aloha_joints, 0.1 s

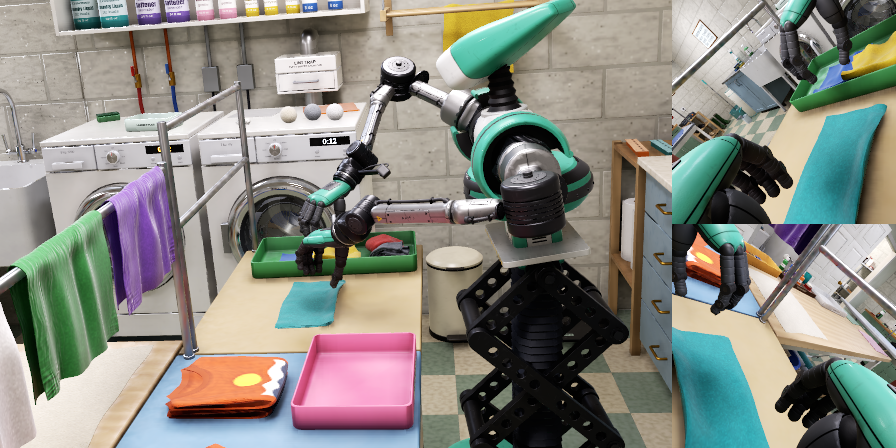R joints 128 37 -128 124 43 -29 78, 465 9 119, 18 18 -97, 71 65 25, 43, tips 15 18 125, 21 75 126, 4 76 126, -13 76 122, -28 78 109. L joints -58 92 55 124 103 -31 -25, 452 221 105, 21 -18 -96, -61 74 -27, 44, tips 15 -17 125, 21 -75 126, 4 -76 125, -13 -76 122, -27 -78 109. Torso joints 256. Base. Camera 330 1751 675, 6 -96 -29, -100 -4 -8
[-1.015, 1.604, 0.964, 2.173, 1.792, -0.536, -0.441, 0.45, 0.015, -0.017, 0.125, 0.021, -0.075, 0.126, 0.004, -0.076, 0.125, -0.013, -0.076, 0.122, -0.027, -0.078, 0.109, 2.236, 0.654, -2.242, 2.164, 0.745, -0.501, 1.365, 0.45, 0.015, 0.018, 0.125, 0.021, 0.075, 0.126, 0.004, 0.076, 0.126, -0.013, 0.076, 0.122, -0.028, 0.078, 0.109, 0.256, 0.000, 0.000, 0.000]

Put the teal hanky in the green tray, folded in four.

[-0.903, 1.653, 0.860, 2.135, 1.906, -0.576, -0.570, 0.45, 0.015, -0.017, 0.125, 0.021, -0.075, 0.125, 0.004, -0.075, 0.126, -0.012, -0.076, 0.122, -0.028, -0.078, 0.109, 2.271, 0.647, -2.284, 2.103, 0.918, -0.372, 1.162, 0.45, 0.015, 0.017, 0.124, 0.021, 0.075, 0.126, 0.004, 0.075, 0.126, -0.013, 0.076, 0.122, -0.028, 0.078, 0.109, 0.257, 0.000, 0.000, 0.000]
